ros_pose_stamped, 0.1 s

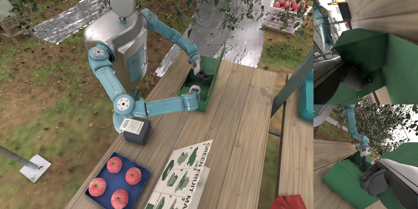R 578 -106 104, 2 32 -95, -2 95 32, 4, tips 16 42 120, 21 62 124, 5 62 123. L 595 132 55, 86 0 -51, 0 100 0, 0, tips 16 -38 124, 20 -50 125, 8 -49 125. Base. Camera 698 -720 810, -32 54 -78, 89 44 -6
right_pose: {position: {x: 0.5778, y: -0.1058, z: 0.1036}, orientation: {x: -0.010, y: 0.987, z: 0.160, w: 0.011}}
right_gripper: {position: 0.0045}
right_thumb: {thumb_x: 0.0164, thumb_y: 0.0424, thumb_z: 0.1202}
right_index: {index_x: 0.0210, index_y: 0.0620, index_z: 0.1241}
right_middle: {middle_x: 0.0046, middle_y: 0.0618, middle_z: 0.1227}
left_pose: {position: {x: 0.5953, y: 0.1323, z: 0.0545}, orientation: {x: 0.002, y: 0.870, z: 0.000, w: 0.492}}
left_gripper: {position: 0.0000}
left_thumb: {thumb_x: 0.0164, thumb_y: -0.0377, thumb_z: 0.1237}
left_index: {index_x: 0.0202, index_y: -0.0499, index_z: 0.1251}
left_middle: {middle_x: 0.0079, middle_y: -0.0488, middle_z: 0.1245}
base: {forward: 0.0000, left: 0.0000, turn_left: 0.000}

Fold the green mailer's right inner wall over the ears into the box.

right_pose: {position: {x: 0.5787, y: -0.1063, z: 0.0980}, orientation: {x: -0.008, y: 0.988, z: 0.155, w: 0.010}}
right_gripper: {position: 0.0248}
right_thumb: {thumb_x: 0.0148, thumb_y: 0.0250, thumb_z: 0.1248}
right_index: {index_x: 0.0209, index_y: 0.0659, index_z: 0.1254}
right_middle: {middle_x: 0.0037, middle_y: 0.0656, middle_z: 0.1253}
left_pose: {position: {x: 0.5960, y: 0.1321, z: 0.0526}, orientation: {x: 0.002, y: 0.864, z: -0.001, w: 0.504}}
left_gripper: {position: 0.0001}
left_thumb: {thumb_x: 0.0192, thumb_y: -0.0668, thumb_z: 0.1096}
left_index: {index_x: 0.0193, index_y: -0.0297, index_z: 0.1148}
left_middle: {middle_x: 0.0053, middle_y: -0.0397, middle_z: 0.1191}
base: {forward: 0.0002, left: 0.0000, turn_left: 0.000}
